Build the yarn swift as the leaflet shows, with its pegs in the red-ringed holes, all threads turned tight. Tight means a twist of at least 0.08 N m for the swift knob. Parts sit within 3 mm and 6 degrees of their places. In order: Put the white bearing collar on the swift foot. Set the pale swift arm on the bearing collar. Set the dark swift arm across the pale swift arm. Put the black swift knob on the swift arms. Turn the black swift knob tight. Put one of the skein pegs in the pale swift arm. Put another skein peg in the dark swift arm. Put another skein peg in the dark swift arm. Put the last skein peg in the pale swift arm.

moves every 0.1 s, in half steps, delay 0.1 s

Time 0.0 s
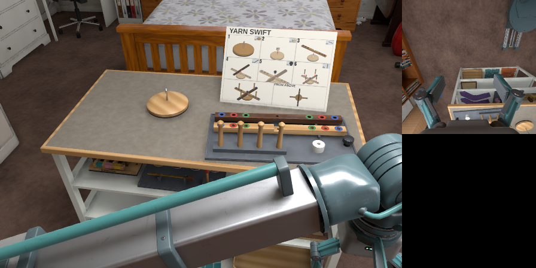C539 R556632322500600500402500518096e532581318

hold
B504500500
B513500500
B525500500
B537500500
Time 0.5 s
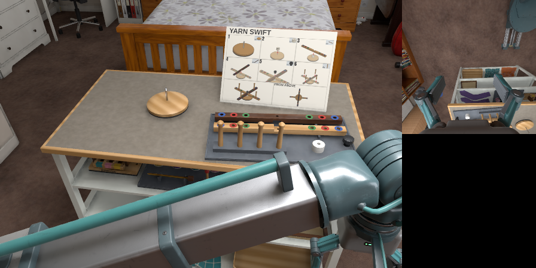C539 R557631325500600500402500518096e532581321

B547500500
B555500500
B560500501
B563500501
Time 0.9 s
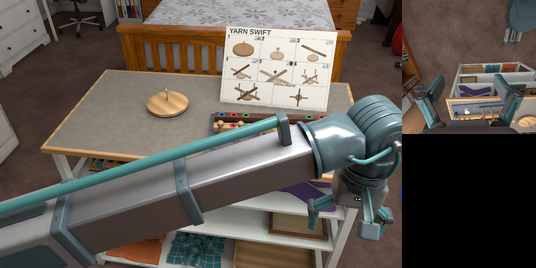C539 R561631347500600500402500518096e536581340

B563500500
B560500500
B554500500
B546500500
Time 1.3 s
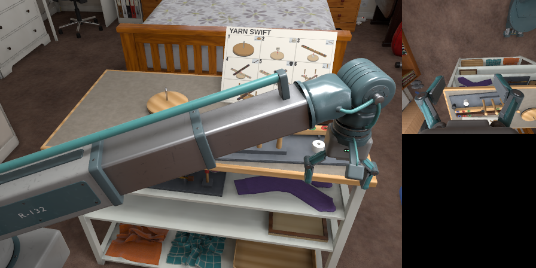C539 R565632374500600500402500518096e541581367

B537500500
B523500500
hold
hold
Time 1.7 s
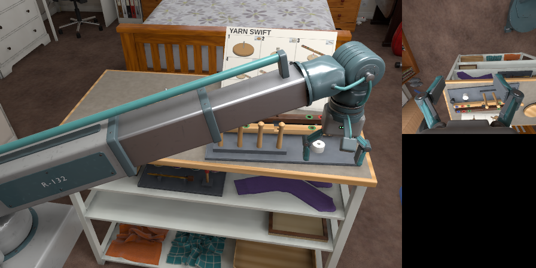C539 R568632388500600500402500518096e544581384

hold
hold
hold
hold
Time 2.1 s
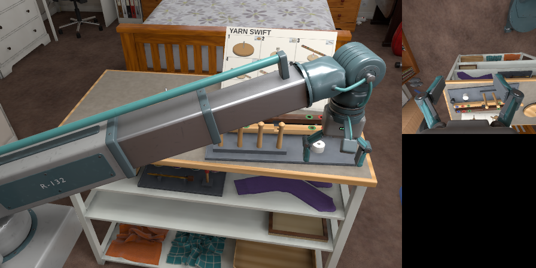C539 R568632387500600500402500518096e544581383

R502504510500498500500
R507512525
R516524548500494500500
R522536572500490500500
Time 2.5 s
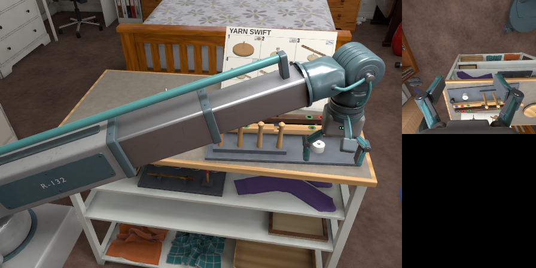C539 R568633389500600500402500517096e544581385

R529548594500488500500
R533554608500486500466
R536558617500486500500
R537560619500484500500
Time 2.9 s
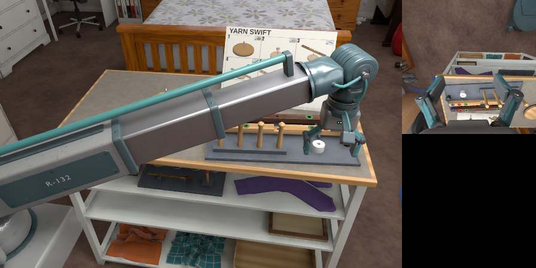C539 R573640404500600500401500511093e548587396

R537562619500484500500
R537560619500484500500
R537560619501486498500
R537560619501486498500
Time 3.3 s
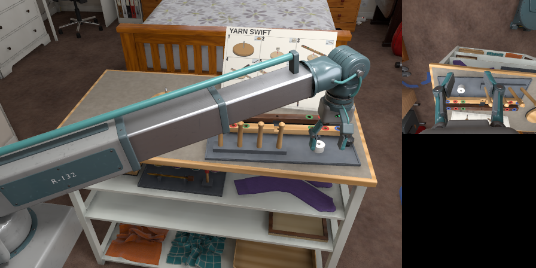C539 R579650423500600499400500502062e555595413

R535560621503486500500
R535560621502484501500
R538560621500484500500
R537560619500484500500
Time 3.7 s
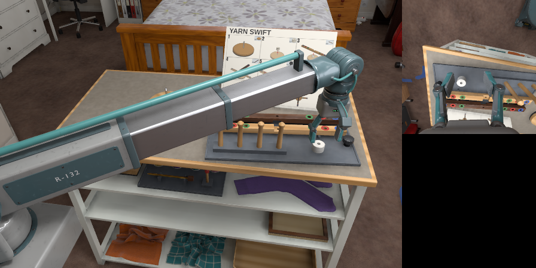C539 R585659442500600500400500494062e561603430

R535556612500486500500
R531552604501486498500
R525542580
R517528557501492498500
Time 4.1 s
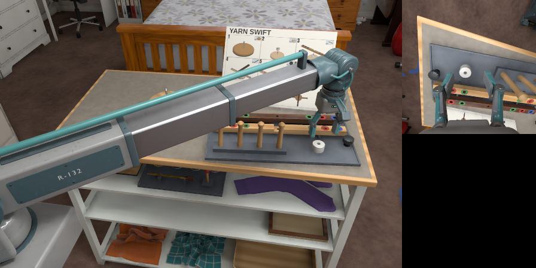C539 R590668460500600500401500486062e567611447

R509516532
hold
hold
hold
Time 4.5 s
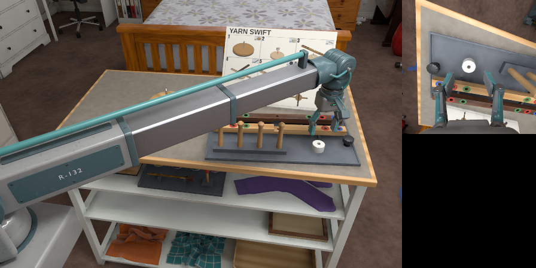C539 R592671465500600500401500484062e570615454

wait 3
R500508500
R502520501
R500540503
R500556506
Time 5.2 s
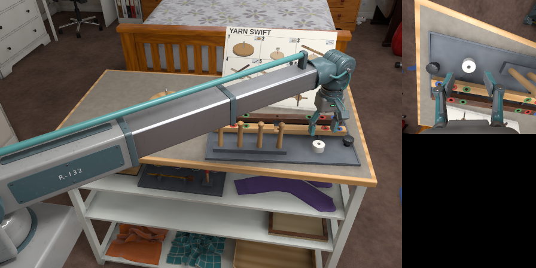C539 R592672465500600500401500483062e570616454

R499566507
R499568504
R499558502
R500542500500500500460
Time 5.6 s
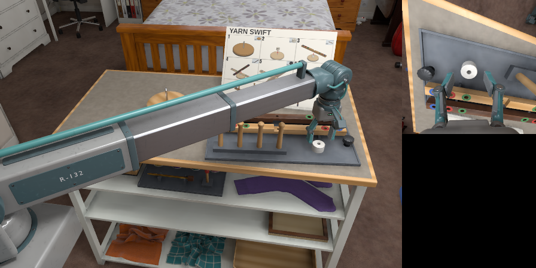C539 R592682466500600500401500483062e570624455

R500528500500500500460
R500516500500500500460
R500508500500500500460
R500502500500500500460
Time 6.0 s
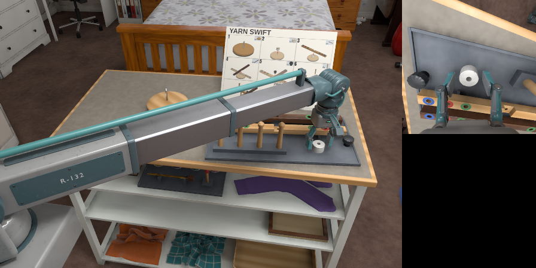C539 R592687466500600500401500483052e570629455

R500500500500500500461
hold
hold
hold
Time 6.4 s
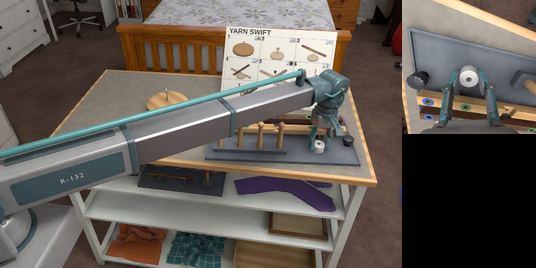C539 R592687466500600500401500483038e570630455

hold
R500486500
R497472503
R478452513
R454440526500498500500
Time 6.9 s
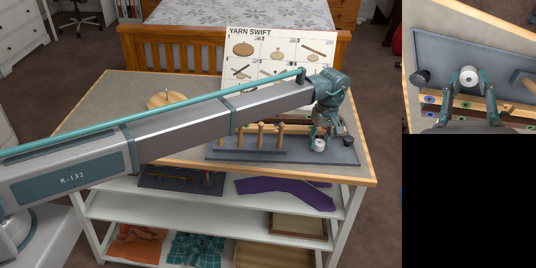C539 R592685467500600500401500484038e570628455

R421446542500496500500
R396456558500494500500
R378470567
R372478571500494503500
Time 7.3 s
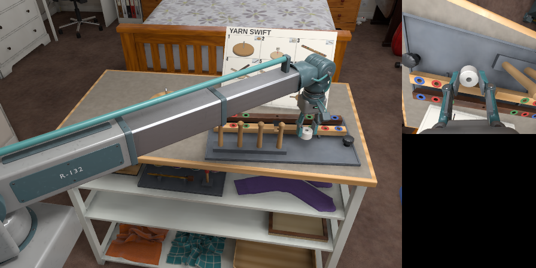C539 R579677473501600500402501481038e560620460

R370482573
R370484573502496501500
R370484573500496500500
R368484573500496500500
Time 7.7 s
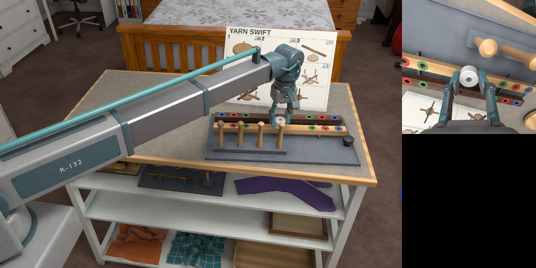C539 R559674485500600500402500479038e541618469

R368484573500494500500
R369484571
R370484573500494500500
R370484573
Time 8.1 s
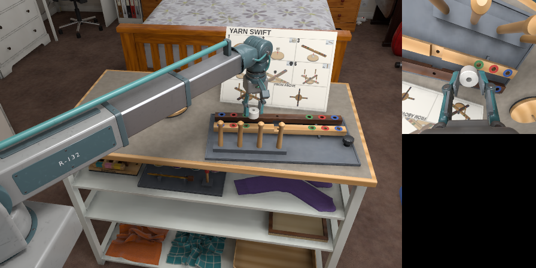C539 R538671497500600500403500476038e521615479

R370484573502496501500
R369484571502496501500
R369484571502494501500
R369484574
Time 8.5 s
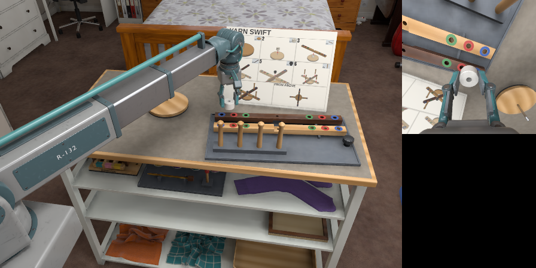C539 R517669508500600500403500474038e503613488

R369484574499496502500
R369482574499496502500
R369482571500494500500
R369484571
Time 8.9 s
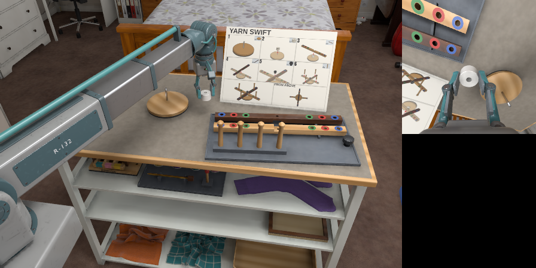C539 R496666520500600500404500471038e484611499

R369484571502494501500
R370484573
R375486571500496503500
R384486566500496500500
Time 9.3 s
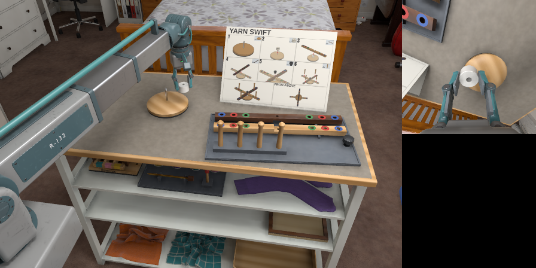C539 R475663532500600500405500469038e466609508

R407488552500496500500
R434492536
R462494520
hold
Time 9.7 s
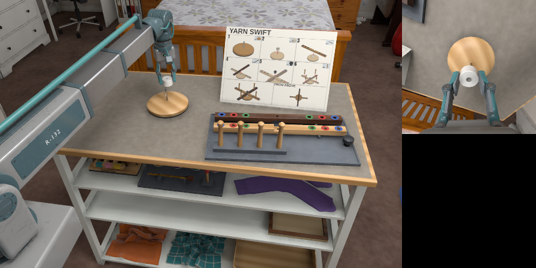C539 R461662540500600500406500467038e452607516

hold
hold
hold
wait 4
R500512503
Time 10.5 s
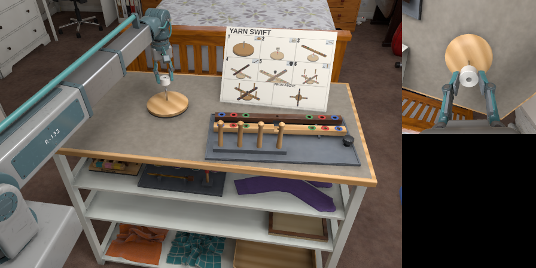C539 R460662540500600500406500467038e450607517

R499522504
R499534504
R499538504
R500546503
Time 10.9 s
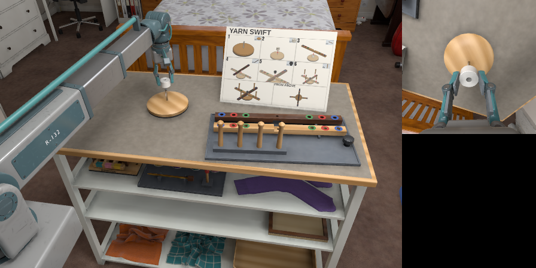C539 R460665541500600500406500467038e450609518

R500552500
R500562500
R500566500
R500560500
